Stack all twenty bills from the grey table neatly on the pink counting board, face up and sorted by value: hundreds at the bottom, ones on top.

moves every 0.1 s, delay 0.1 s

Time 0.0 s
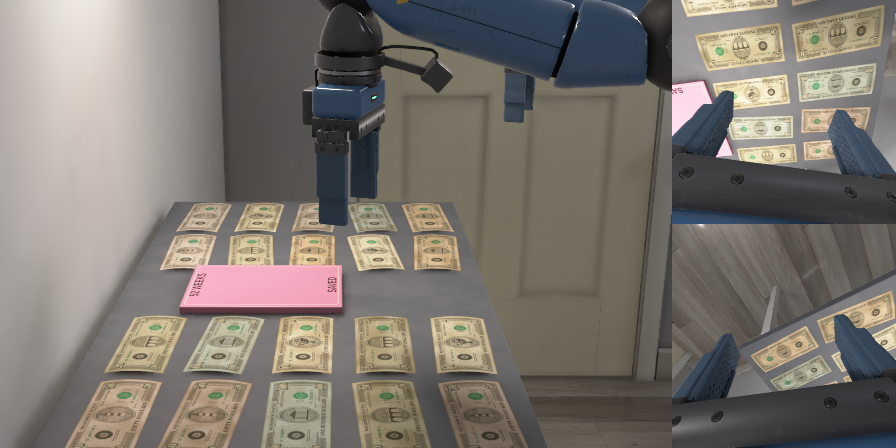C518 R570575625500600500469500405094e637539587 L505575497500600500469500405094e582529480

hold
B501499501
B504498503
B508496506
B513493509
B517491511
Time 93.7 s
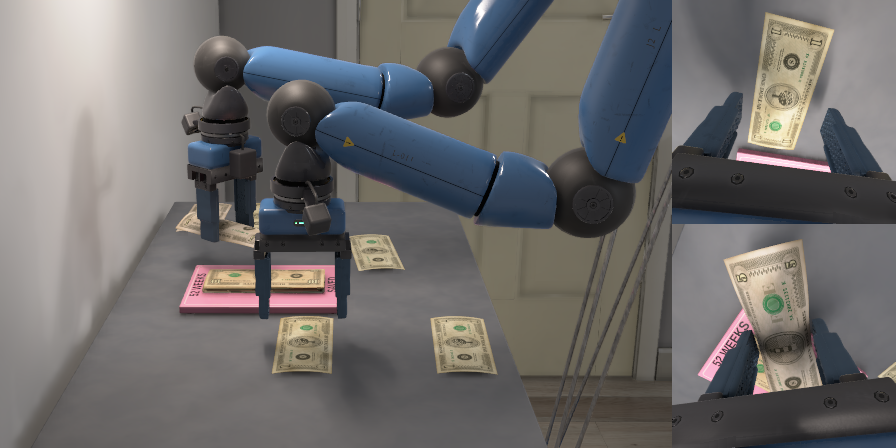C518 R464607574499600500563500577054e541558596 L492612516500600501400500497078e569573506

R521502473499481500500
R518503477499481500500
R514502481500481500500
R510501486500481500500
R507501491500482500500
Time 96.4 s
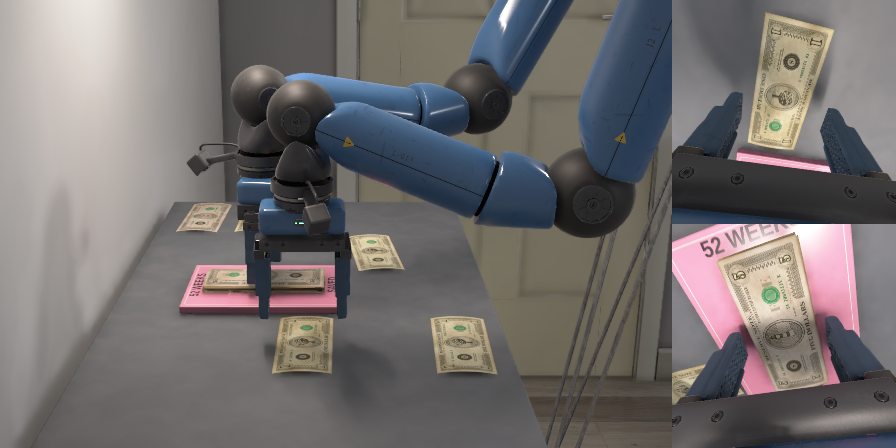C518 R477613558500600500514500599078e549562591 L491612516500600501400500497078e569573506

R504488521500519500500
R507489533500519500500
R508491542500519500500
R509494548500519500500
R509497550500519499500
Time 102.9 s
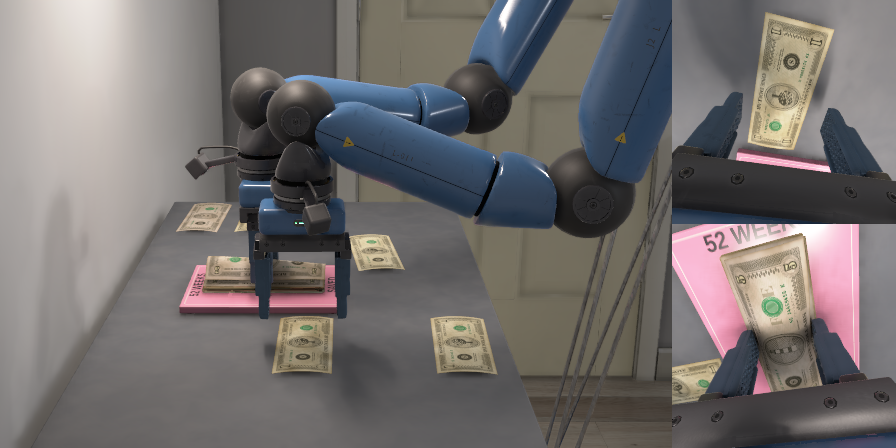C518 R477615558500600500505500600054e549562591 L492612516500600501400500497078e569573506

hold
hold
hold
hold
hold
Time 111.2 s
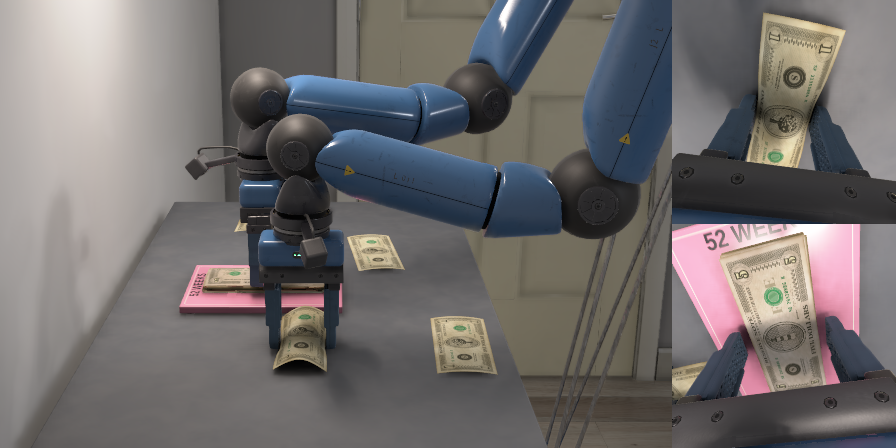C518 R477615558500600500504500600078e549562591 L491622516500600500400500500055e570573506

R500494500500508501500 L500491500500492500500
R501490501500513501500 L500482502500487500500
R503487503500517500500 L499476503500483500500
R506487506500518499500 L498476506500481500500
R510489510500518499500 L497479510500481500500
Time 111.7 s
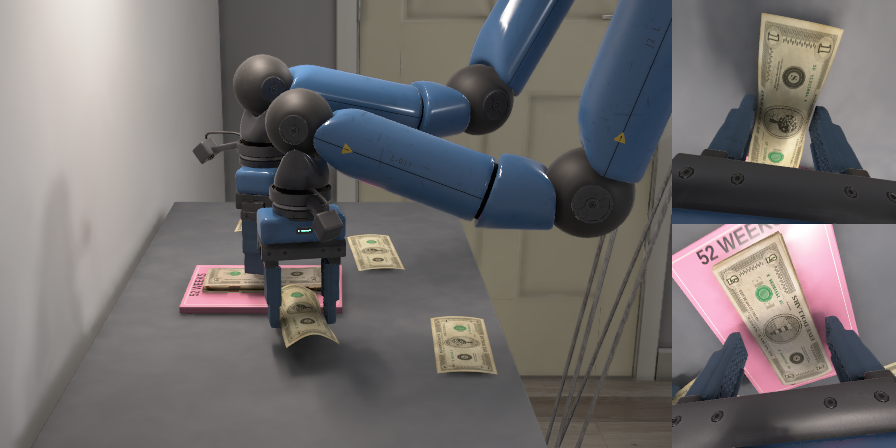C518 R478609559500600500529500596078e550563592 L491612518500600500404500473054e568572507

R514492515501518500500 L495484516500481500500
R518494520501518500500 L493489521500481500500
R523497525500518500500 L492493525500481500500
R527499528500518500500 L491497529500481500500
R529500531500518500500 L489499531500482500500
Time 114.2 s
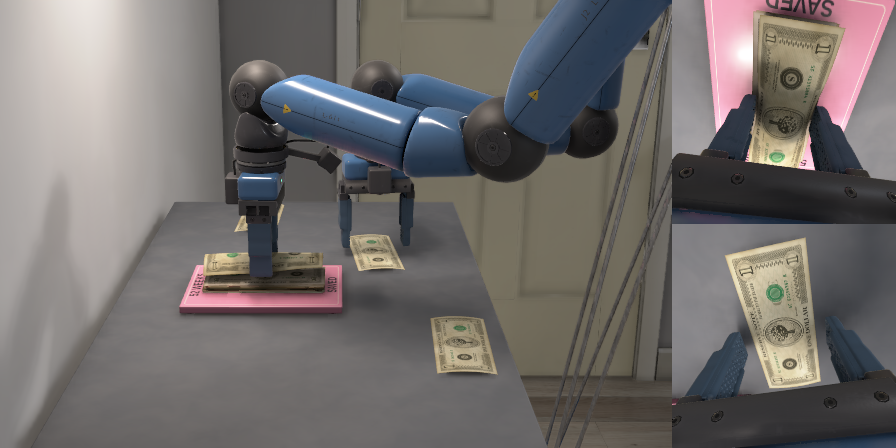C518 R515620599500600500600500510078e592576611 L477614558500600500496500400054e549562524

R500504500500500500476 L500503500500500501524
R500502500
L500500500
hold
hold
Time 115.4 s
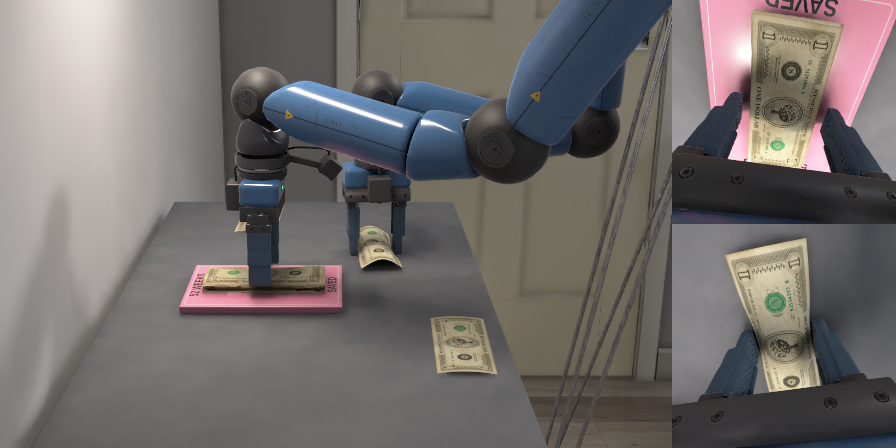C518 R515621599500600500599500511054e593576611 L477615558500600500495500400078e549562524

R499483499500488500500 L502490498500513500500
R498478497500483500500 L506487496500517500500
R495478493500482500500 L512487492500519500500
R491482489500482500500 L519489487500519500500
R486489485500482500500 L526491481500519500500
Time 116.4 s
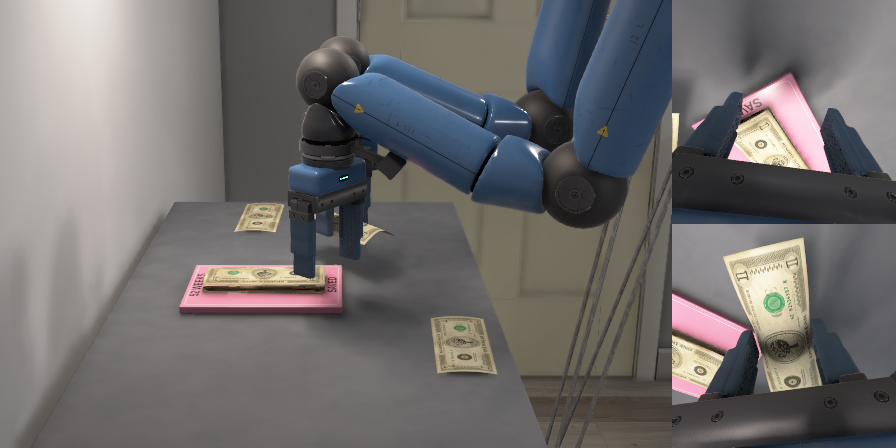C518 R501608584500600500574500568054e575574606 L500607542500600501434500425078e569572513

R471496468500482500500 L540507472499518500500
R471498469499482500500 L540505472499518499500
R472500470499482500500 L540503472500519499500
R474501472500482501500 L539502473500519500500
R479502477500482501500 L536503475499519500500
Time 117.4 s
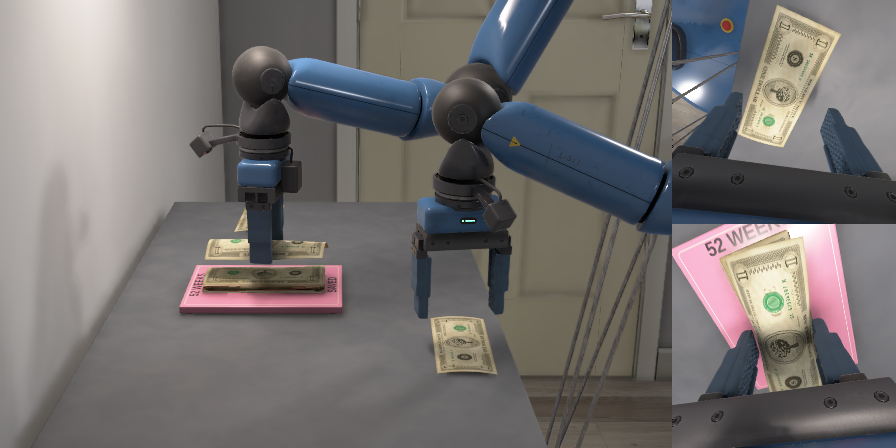C518 R477608558500600500510500599054e549562591 L538612516500600500400500491078e612573499

R499499499500494500500 L501501499
L500500500500501500500
hold
hold
R500506501 L500509500500503500500
R500512501 L500518500500505500500
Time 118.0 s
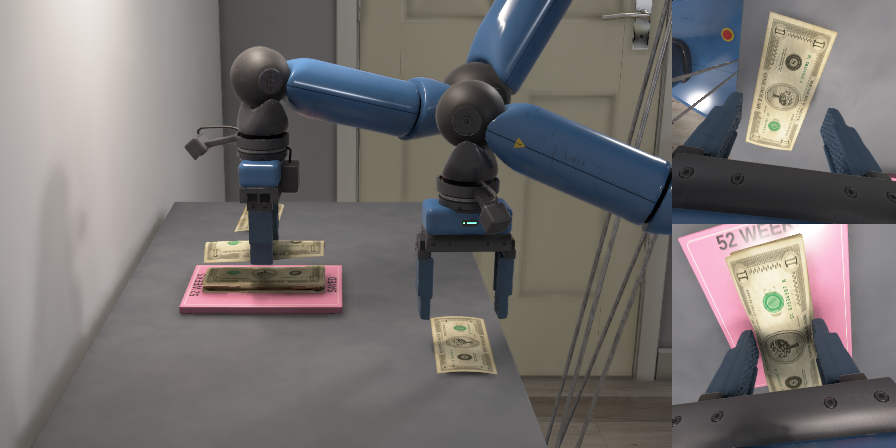C518 R477609558500600500505500600054e549562591 L538613516500600500400500497078e613573499

R500514500 L500520501500505500500
R500511500 L500518501500504500500
R500507500 L500511500
R500503500499500500524 L500504500500500500476
L500501500
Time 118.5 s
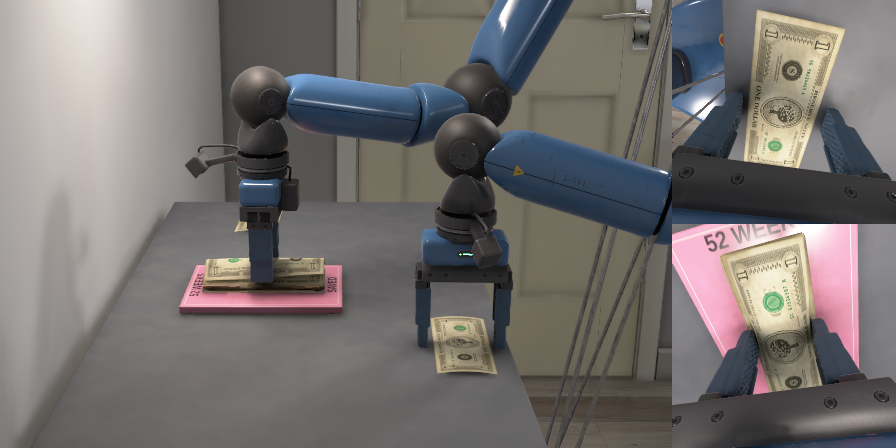C518 R477614558500600500505500600054e549562591 L538622516500600500400500503078e614573498

R500500500 L500501500
hold
hold
R500500500
L500501500
hold
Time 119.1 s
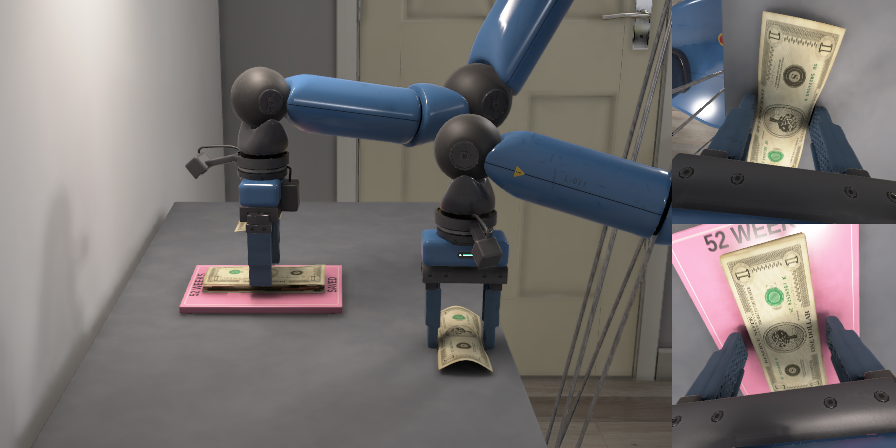C518 R477615558500600500505500600078e549562591 L537622516500600500400500503054e614573498

hold
R500498500500504500500 L500496500500497500500
R500494501500508500500 L500491500500492500500
R500490505500513500500 L497482502500487500500
R499487511501517500500 L495476504500483500500
R498487522500519500500 L489478508500481500500
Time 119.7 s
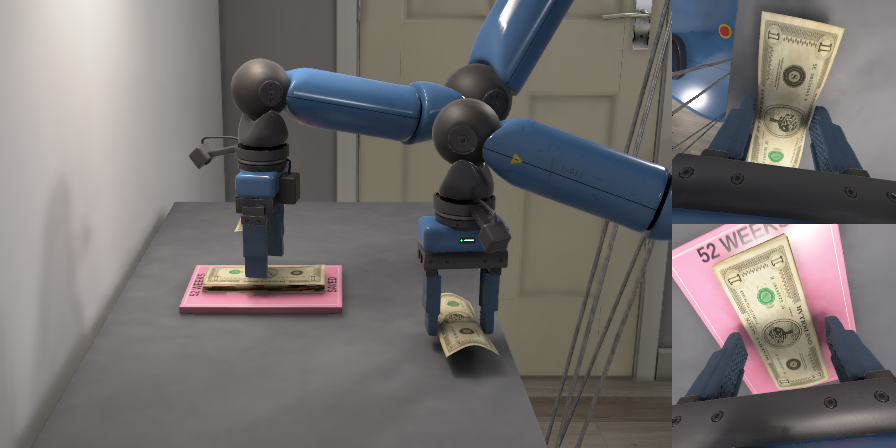C518 R477611559500600500520500598078e549563592 L537616517500600500401500488054e613573499

R497489533500519500500 L482483513500481500500
R496492542500519500500 L474491519500481500500
R495494548500519500500 L467497523500481500500
R496497551500519499500 L463499526500481500500
R496499551500519500500 L461499527500481500500
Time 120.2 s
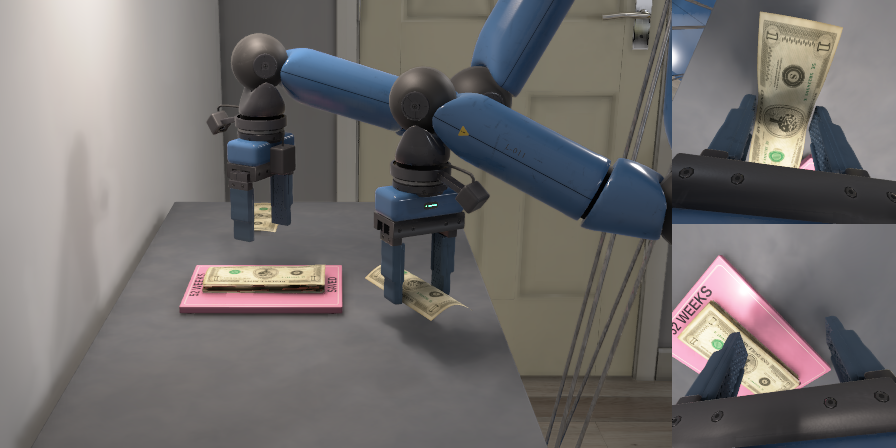C518 R474606584500600499558500582078e551565602 L521610528500600500414500449054e593576504

R495500550501518500500 L460497527500481500500
R496500550501518500500 L460494528501481500500
R496502550500519500500 L461493528501481500500
R496504551500519500500 L461494528500481500500
R495505551501519500500 L460497527500481501500
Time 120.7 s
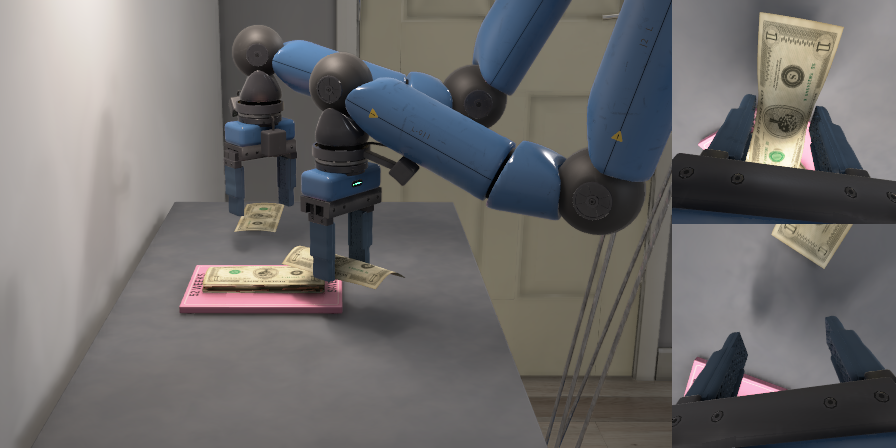C518 R472607609500600499581501558078e550566610 L500608542501600500435500424054e573573512

R495507550501519500500 L461499527500481501500
R495507549500519500500 L465500525501481500500
R496506547500519500500 L469501521501481501500
R497506539501519500500 L476502516500481501500
R498504530501518500500 L484502511500482500500
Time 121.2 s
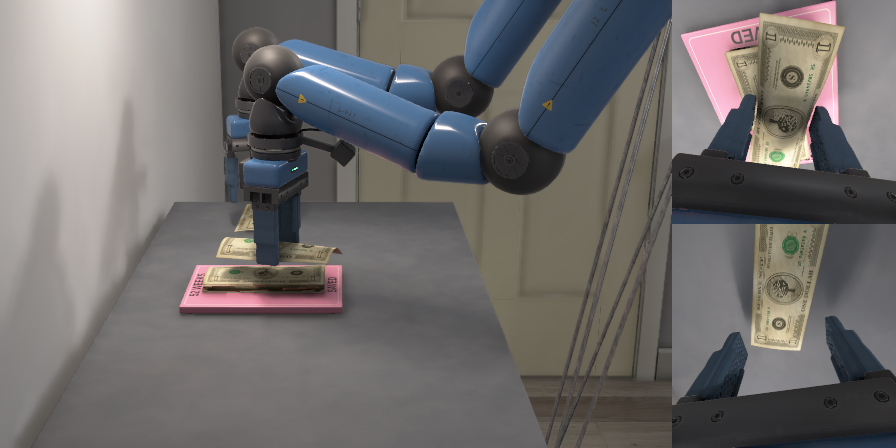C518 R469611636500600499597500524078e547563620 L481608555500600500468500405054e553565522

R499502518501515500500 L491500506501485501500
R499500508500512500500 L496500503501488501500
R500499502500506500500 L499500501500494500500
R500499500
L500499500500500500500
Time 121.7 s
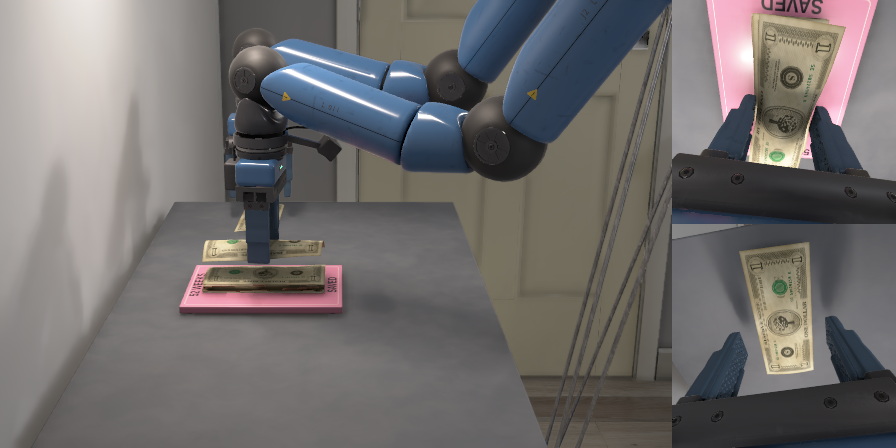C518 R469612643500600500600500503078e545562624 L477608558500600500489500401054e548562524

hold
R500501500500501500500 L501501499
R500509500500503501500 L501506499500498500500
R500518499500504501500 L500511500500495500500
R501520499500504500500 L500513500500495500500
R501517499500504500500 L500512500500496501500
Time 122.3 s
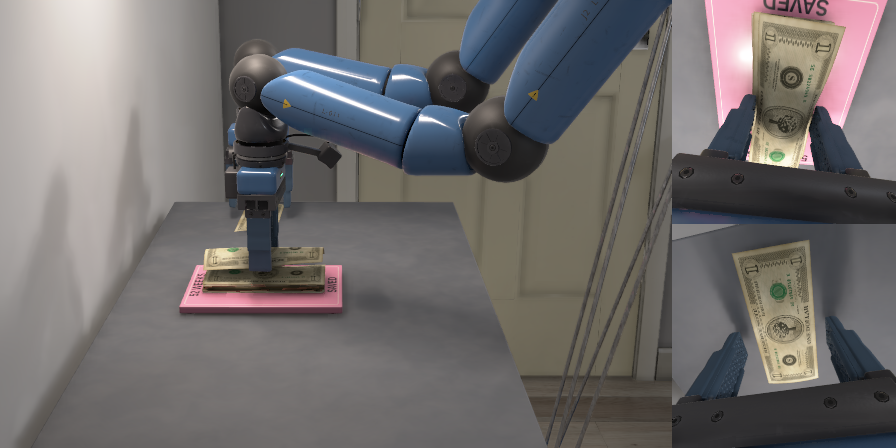C518 R469617643500600500600500499078e546562623 L477612558500600500493500400054e549562524

R500511500 L500507500
R500504500500500500476 L501502500500499500524
R500501500
L500500500
hold
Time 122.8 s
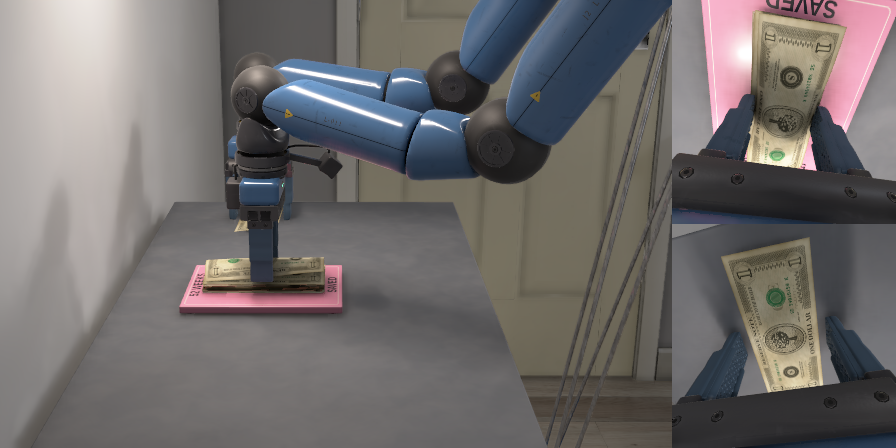C518 R469621643500600500600500496078e546562623 L477614558500600500497500400064e549562524

R500501500
L500500500
hold
hold
R501496500500497500500 L500497500
R501491499500492500500 L500494499
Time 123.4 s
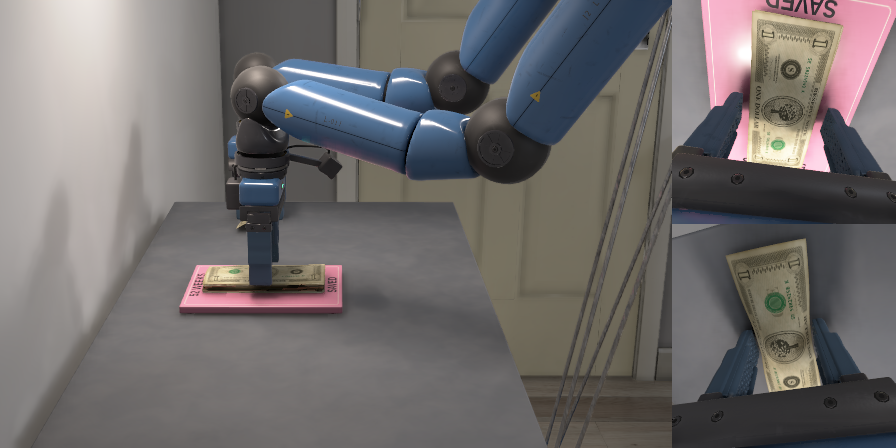C518 R469621643500600500600500497054e546562623 L477614558500600500497500400078e549562524

R500482495500487500500 L501490495
R501476489500483500500 L503486489
R502475479500481500500 L505486478
R504479467500481500500 L507488467
R504484457500481500500 L508491458
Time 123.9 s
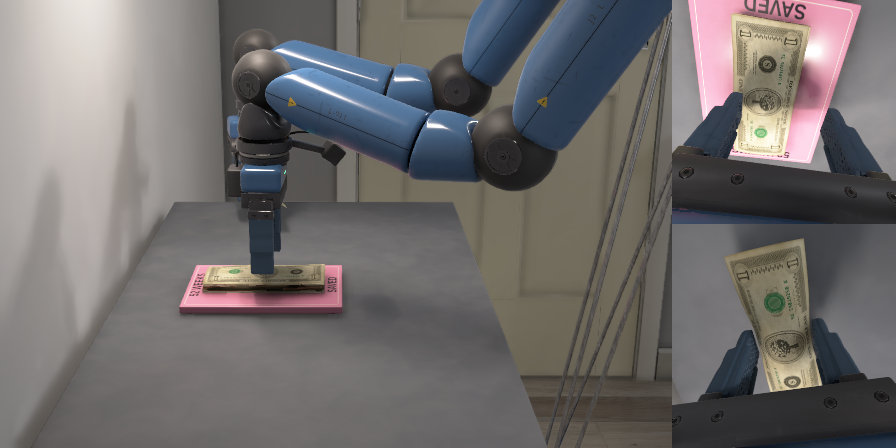C518 R469611636500600500597500526054e547563621 L479608550500600500497500400078e551564521

R504489452500481500500 L508494454
R505494450500481500500 L509497453
R505497450500481500500 L509498453
R504499450500481500500 L509499454
R505500450499481499500 L509500455
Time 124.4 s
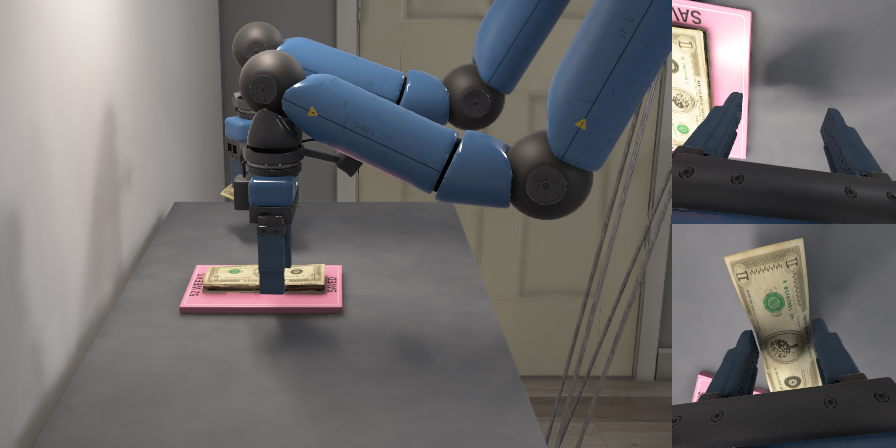C518 R472606609499600501580500560054e550565611 L483606525500600500497500400078e558569511

R505501449499481499500 L508500461
R504501449500482500500 L506500470
R505502450500482500500 L503500481
R505502450499481500500 L501500491
R504502451499481500500 L501500497
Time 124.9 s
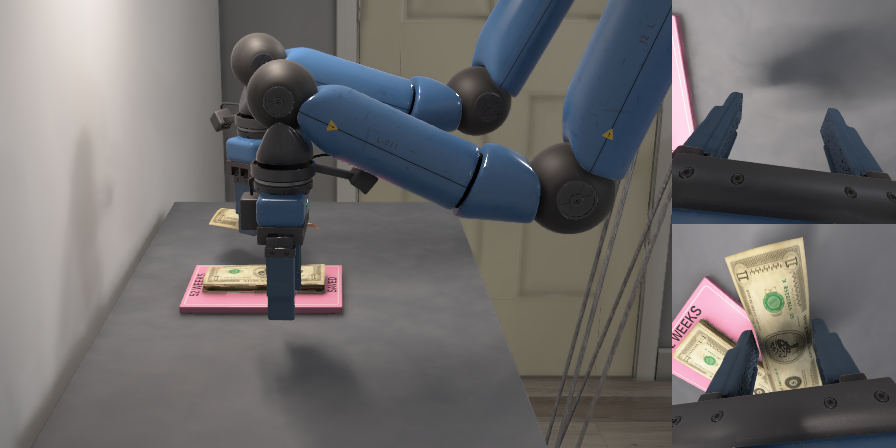C518 R475607581500600501554499584054e551565601 L487606508500600500497500400078e563571505

R504502453500481500500
R504501461500481500500
R503501470499482500500
R501501482499485500500
R500500492499488500500
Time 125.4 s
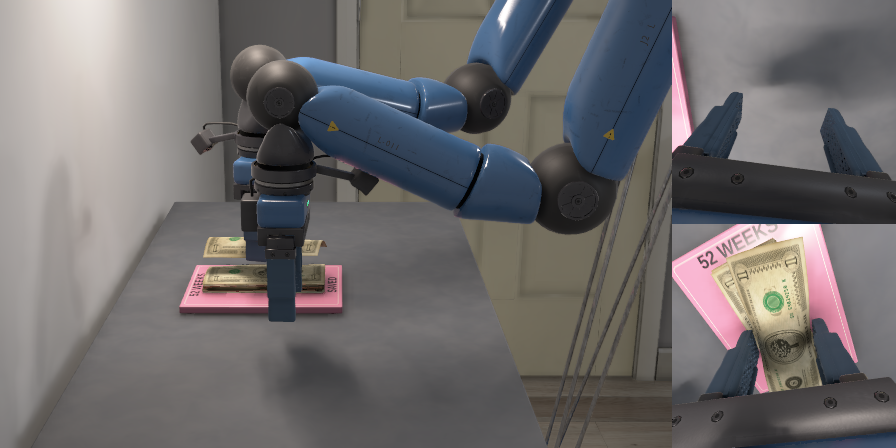C518 R477608559500600500520500598054e549562592 L487606508500600500497500400078e563571505

R500499498500493500500
R501499500500498500500
hold
R500500500
R500501500
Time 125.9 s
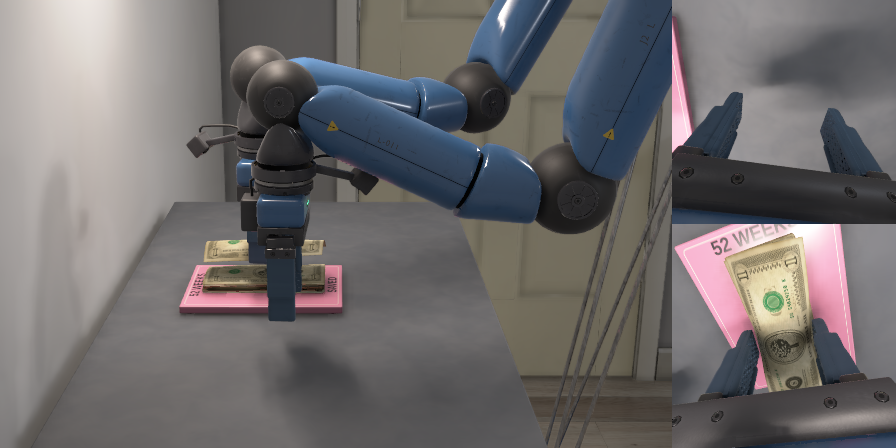C518 R477608558500600500512500599054e549562591 L487606508500600500497500400078e563571505

R500506500500498500500
R500511500500495500500
R500513500500495500500
R500511500500496500524
R500507500
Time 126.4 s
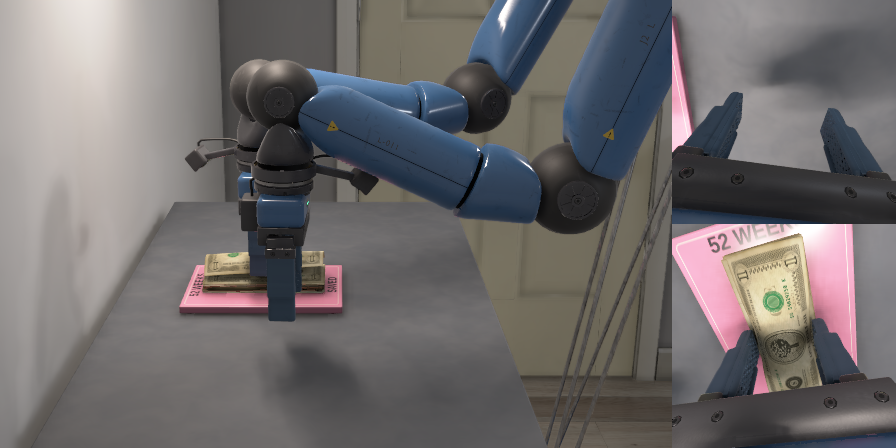C518 R477613558500600500506500600054e549562591 L487606508500600500497500400078e563571505

R500503500
hold
hold
hold
R500497500500502500500
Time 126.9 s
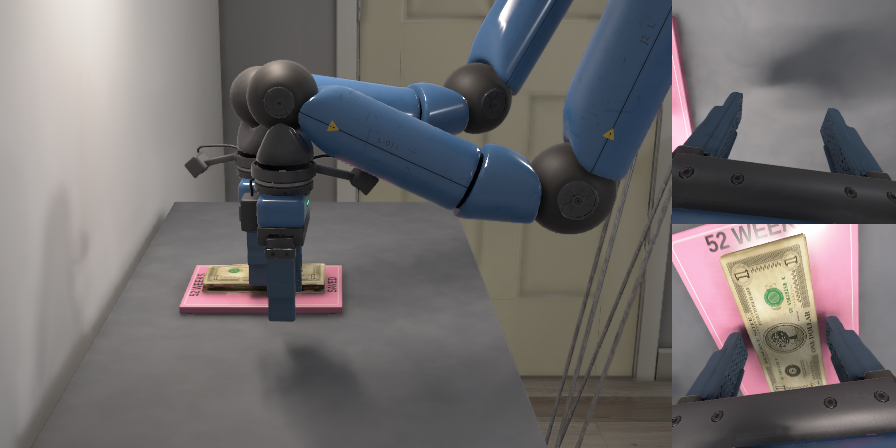C518 R477614558500600500505500600078e549562591 L487606508500600500497500400078e563571505

R501494503500505500500
R504490518500508501500
R507487534500510500500
R510487545500511500500
R511488551500511500500
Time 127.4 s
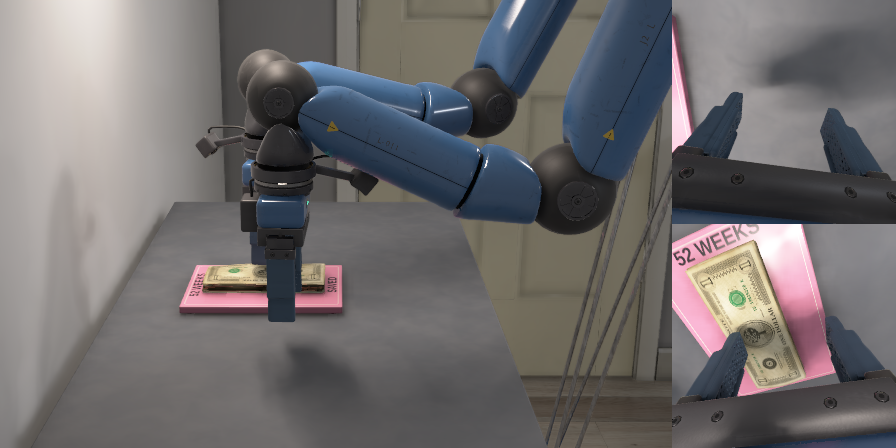C518 R479609568500600500518500598078e552565595 L487606508500600500497500400078e563571505

R512491553500512500500
R511494553500512499500
R511497553500511499500
R511499550501511500500
R509500540501509500500
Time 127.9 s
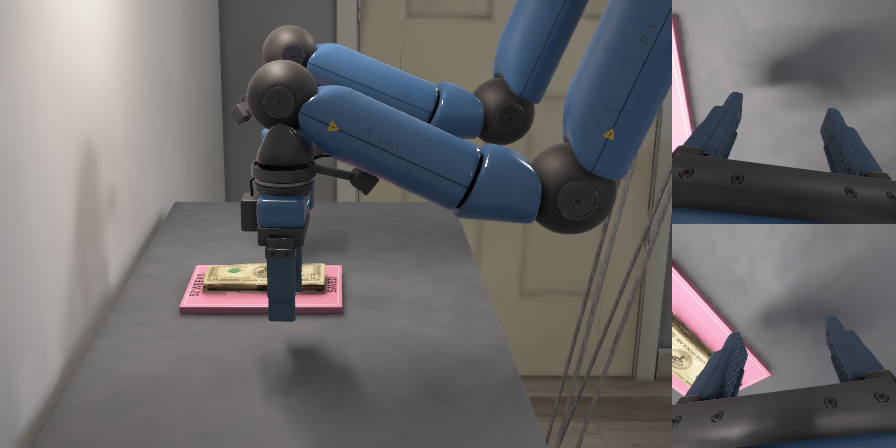C518 R485606597500600499539501592078e560570606 L487606508500600500497500400078e563571505

R506500528500507500500
R503500515
hold
hold
hold
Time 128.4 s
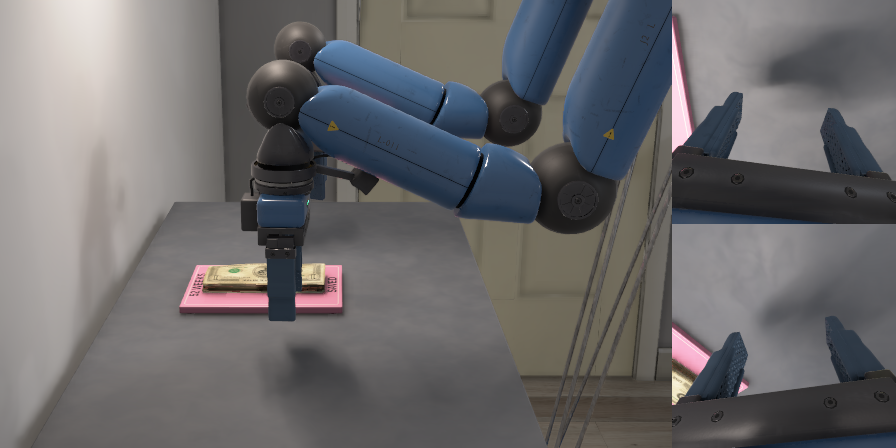C518 R487606608500600499547501588078e564571611 L487606508500600500497500400078e563571505

hold
R500499500
R499499500
R499499500
hold
hold
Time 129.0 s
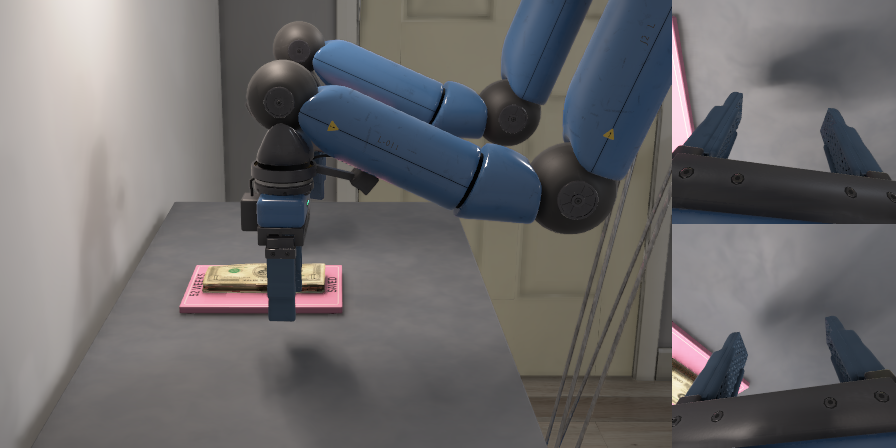C518 R487606608500600500547500588078e563571610 L487606508500600500497500400078e563571505

hold
hold
hold
hold
hold
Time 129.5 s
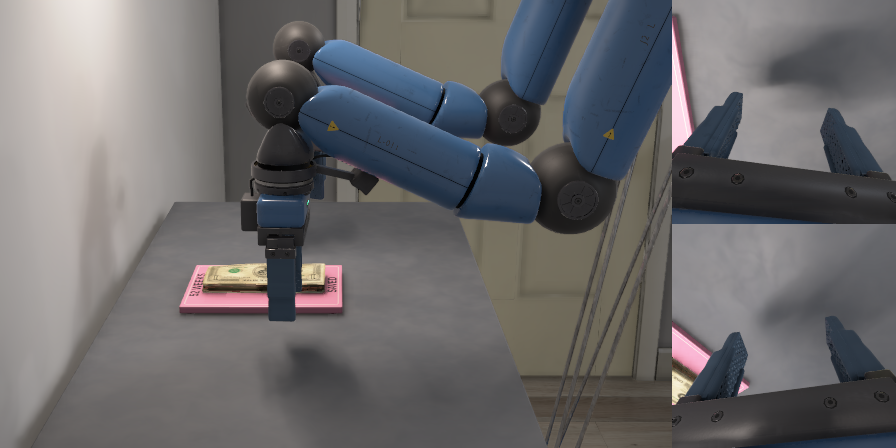C518 R487606608500600500547501588078e563571610 L487606508500600500497500400078e563571505

hold
hold
hold
hold
hold
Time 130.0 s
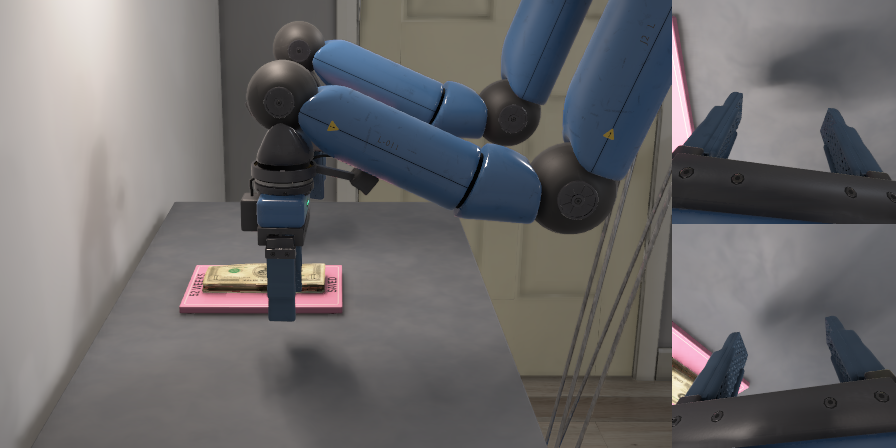C518 R487606608500600500547501588078e563571610 L487606508500600500497500400078e563571505

done
